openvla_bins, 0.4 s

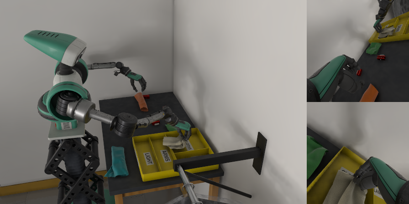R 187 208 1742, 11 87 49, 98 -18 9, 0, tips 15 39 124, 20 51 126, 4 47 124, -12 47 121, -27 49 109. L -99 -86 2062, 26 89 36, -89 7 46, 34, tips 15 -22 124, 21 -71 125, 4 -72 125, -13 -72 122, -28 -74 109. Base. Camera 1069, -3 -88 -47

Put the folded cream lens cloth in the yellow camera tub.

148 134 136 128 122 121 0 128 128 128 128 128 128 128 128 128 128 128 128 128 128 128 128 128 128 128 128 128 92 128 128 128 128 128 128 128 128 128 128 128 128 128 128 128 128 128 128
